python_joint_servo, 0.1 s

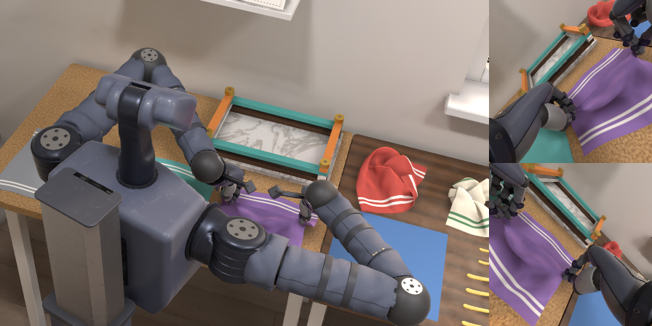R joints 78 78 -85 138 -121 58 -137, 416 -225 837, 0 0 -100, 90 43 0, 0, tips 13 50 118, 22 41 122, 7 55 122, -10 43 56, -22 42 51. L joints 97 6 -102 127 58 -99 126, 366 -39 833, 0 0 -100, -100 -6 0, 0, tips 16 -45 122, 20 -59 126, 4 -60 124, -12 -54 122, -28 -56 109. Torso joints 564. Base. Camera -729 -630 2144, 65 33 -69, 52 -85 8
right.servo_j([1.366, 1.356, -1.486, 2.413, -2.106, 1.015, -2.396])
right.gripper.move(0.000)
right.move_thumb(0.013, 0.050, 0.118)
right.move_index(0.022, 0.041, 0.122)
right.move_middle(0.007, 0.055, 0.122)
right.move_ring(-0.010, 0.043, 0.056)
right.move_little(-0.022, 0.042, 0.051)
left.servo_j([1.687, 0.102, -1.781, 2.224, 1.014, -1.724, 2.192])
left.gripper.move(0.000)
left.move_thumb(0.016, -0.045, 0.122)
left.move_index(0.020, -0.059, 0.126)
left.move_middle(0.004, -0.060, 0.124)
left.move_ring(-0.012, -0.054, 0.122)
left.move_little(-0.028, -0.056, 0.109)
torso.move(0.564)
base.move(0.000, 0.000, 0.000)

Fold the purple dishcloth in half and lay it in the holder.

right.servo_j([1.403, 1.348, -1.455, 2.410, -2.042, 1.052, -2.413])
right.move_thumb(0.020, 0.072, 0.105)
right.move_index(0.016, 0.028, 0.115)
right.move_middle(0.005, 0.045, 0.116)
right.move_ring(-0.011, 0.043, 0.056)
left.servo_j([1.719, 0.113, -1.742, 2.231, 1.064, -1.736, 2.183])
left.move_thumb(0.018, -0.063, 0.112)
left.move_index(0.020, -0.041, 0.119)
left.move_middle(0.004, -0.055, 0.122)
left.move_ring(-0.012, -0.055, 0.122)
left.move_little(-0.028, -0.055, 0.109)
torso.move(0.563)
